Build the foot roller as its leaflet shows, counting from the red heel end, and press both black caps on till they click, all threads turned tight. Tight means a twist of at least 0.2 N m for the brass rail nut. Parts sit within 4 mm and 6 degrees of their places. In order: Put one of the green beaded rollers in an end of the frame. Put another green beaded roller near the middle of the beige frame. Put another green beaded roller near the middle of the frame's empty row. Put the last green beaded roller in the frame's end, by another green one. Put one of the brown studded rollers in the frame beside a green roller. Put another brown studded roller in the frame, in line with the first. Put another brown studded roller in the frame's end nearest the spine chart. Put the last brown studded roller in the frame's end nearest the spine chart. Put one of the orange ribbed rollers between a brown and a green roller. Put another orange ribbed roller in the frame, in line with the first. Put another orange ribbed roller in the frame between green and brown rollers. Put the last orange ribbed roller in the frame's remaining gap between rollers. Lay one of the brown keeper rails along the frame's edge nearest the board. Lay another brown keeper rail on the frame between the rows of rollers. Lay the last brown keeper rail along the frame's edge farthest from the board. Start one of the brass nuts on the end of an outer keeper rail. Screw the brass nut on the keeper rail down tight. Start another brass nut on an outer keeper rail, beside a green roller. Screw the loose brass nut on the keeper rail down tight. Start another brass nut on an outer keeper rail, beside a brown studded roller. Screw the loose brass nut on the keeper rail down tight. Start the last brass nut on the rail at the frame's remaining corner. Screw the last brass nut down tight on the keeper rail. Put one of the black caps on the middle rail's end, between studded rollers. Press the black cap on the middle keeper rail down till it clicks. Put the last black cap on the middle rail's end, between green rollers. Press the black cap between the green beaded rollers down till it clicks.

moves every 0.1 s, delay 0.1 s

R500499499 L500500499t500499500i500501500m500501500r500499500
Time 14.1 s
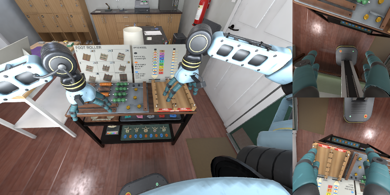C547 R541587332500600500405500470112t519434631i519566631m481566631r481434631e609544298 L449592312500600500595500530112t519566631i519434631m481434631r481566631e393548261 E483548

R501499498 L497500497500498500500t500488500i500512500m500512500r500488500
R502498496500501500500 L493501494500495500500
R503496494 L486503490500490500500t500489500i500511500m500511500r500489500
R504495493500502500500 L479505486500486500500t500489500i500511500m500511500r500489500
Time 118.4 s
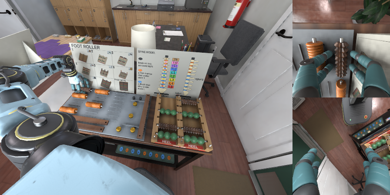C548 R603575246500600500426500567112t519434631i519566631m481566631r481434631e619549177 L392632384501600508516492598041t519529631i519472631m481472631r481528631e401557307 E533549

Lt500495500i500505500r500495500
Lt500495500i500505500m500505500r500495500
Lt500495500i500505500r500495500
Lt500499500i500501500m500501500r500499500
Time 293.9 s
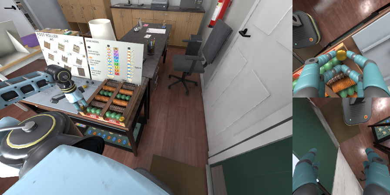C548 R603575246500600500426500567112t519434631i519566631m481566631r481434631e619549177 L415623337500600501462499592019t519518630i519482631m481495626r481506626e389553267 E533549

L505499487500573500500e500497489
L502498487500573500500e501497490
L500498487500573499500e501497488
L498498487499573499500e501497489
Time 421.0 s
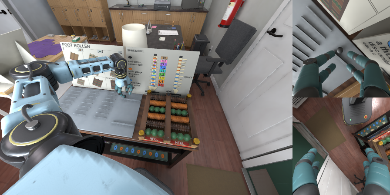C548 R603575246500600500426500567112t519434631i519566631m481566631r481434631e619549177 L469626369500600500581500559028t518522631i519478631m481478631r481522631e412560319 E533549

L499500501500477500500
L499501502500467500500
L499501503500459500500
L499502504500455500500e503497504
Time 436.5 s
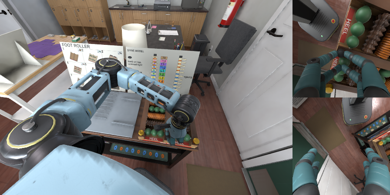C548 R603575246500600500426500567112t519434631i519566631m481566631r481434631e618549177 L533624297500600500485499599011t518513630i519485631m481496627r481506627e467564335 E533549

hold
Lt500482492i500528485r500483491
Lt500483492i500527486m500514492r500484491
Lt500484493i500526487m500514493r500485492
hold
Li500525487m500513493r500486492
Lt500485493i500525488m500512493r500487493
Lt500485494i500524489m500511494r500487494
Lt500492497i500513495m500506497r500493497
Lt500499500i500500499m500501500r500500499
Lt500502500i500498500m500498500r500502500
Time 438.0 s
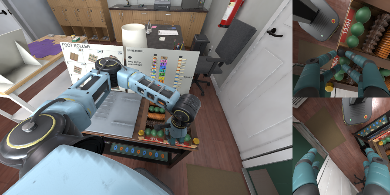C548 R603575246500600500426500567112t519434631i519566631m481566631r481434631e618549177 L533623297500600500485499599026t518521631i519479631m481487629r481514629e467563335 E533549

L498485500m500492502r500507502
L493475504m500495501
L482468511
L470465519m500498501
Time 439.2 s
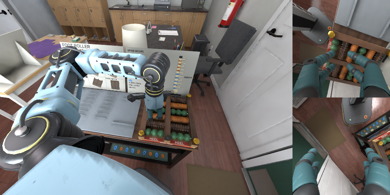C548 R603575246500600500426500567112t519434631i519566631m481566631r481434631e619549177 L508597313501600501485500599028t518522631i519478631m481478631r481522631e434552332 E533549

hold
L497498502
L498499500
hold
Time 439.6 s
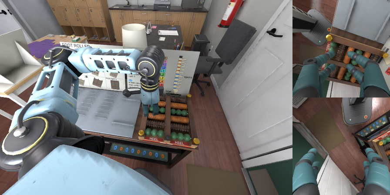C548 R603575246500600500426500567112t519434631i519566631m481566631r481434631e619549177 L506596315500600500485500599028t518522631i519478631m481478631r481522631e433552332 E533549

hold
hold
hold
hold
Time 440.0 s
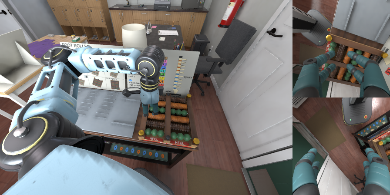C548 R603575246500600500426500567112t519434631i519566631m481566631r481434631e619549177 L506596315500600501485499599028t518522631i519478631m481478631r481522631e433552332 E533549

hold
hold
hold
hold
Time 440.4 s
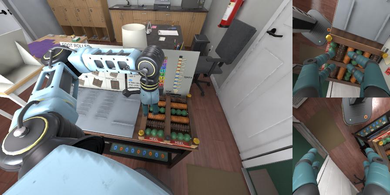C548 R603575246500600500426500567112t519434631i519566631m481566631r481434631e619549177 L506596315500600501485499599028t518522631i519478631m481478631r481522631e433552332 E533549

done
